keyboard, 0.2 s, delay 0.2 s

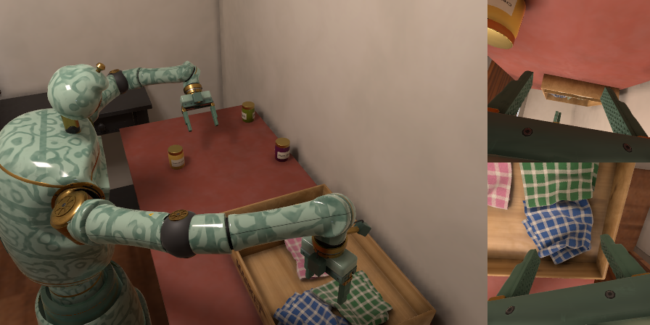R 174 740 541, 6 100 -2, 64 -5 -77, 80. L -155 770 1258, 27 67 -69, 93 -1 36, 90. Base. Camera 906, 0 60 80, 100 1 0

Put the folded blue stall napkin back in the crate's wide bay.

R> a4 f5 s6 e8 j1
